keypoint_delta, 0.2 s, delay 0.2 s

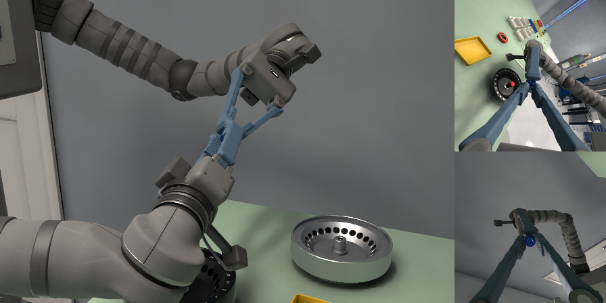R -4 186 629, 28 -24 93, -63 68 36, 20. L 6 180 661, -42 40 -82, -72 -69 4, 6. Camera 407, 0 31 95, 100 0 0

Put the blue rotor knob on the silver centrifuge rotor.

R500500500487514507513486493 L500500500477478502523522499
